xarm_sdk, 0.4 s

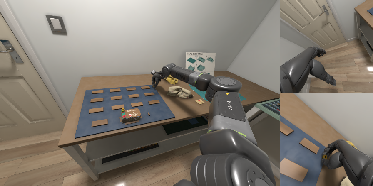R 581 -597 43, 0 0 -100, 94 -34 0, 10, tips 15 34 124, 23 60 125, 6 59 125, -10 40 61, -21 39 55. L 405 449 289, 0 0 -100, -100 0 0, 96, tips 15 12 123, 21 -106 124, 4 -106 125, -13 -107 122, -28 -104 102. Base. Head -38 30. Camera 151 -56 471, 59 -53 -61, -60 -79 10
right.set_servo_cartesian([580.5, -597.3, 43.0, 179.8, -0.2, 70.0])
right.set_gripper_position(91)
right.move_thumb(15.3, 34.2, 123.9)
right.move_index(23.3, 59.8, 125.0)
right.move_middle(5.7, 59.2, 124.7)
right.move_ring(-9.6, 40.2, 60.6)
right.move_little(-20.8, 39.4, 54.9)
left.set_servo_cartesian([404.7, 448.7, 289.1, 179.9, -0.1, -90.0])
left.set_gripper_position(850)
left.move_thumb(15.1, 12.0, 123.1)
left.move_index(21.1, -105.7, 124.2)
left.move_middle(4.0, -106.2, 125.3)
left.move_ring(-12.5, -106.9, 121.5)
left.move_little(-28.1, -104.4, 102.2)
base.move(0.0, 0.0, 0.0)
head.move(-37.7, 30.2)

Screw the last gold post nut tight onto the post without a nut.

right.set_servo_cartesian([560.3, -549.0, 73.6, 179.9, -0.1, 97.6])
right.set_gripper_position(0)
right.move_thumb(16.0, 43.4, 121.2)
right.move_index(22.5, 55.1, 123.7)
right.move_middle(6.0, 55.3, 122.9)
right.move_ring(-9.6, 40.8, 57.9)
right.move_little(-20.8, 39.9, 53.1)
left.set_servo_cartesian([404.4, 448.6, 289.2, 179.9, -0.1, -90.0])
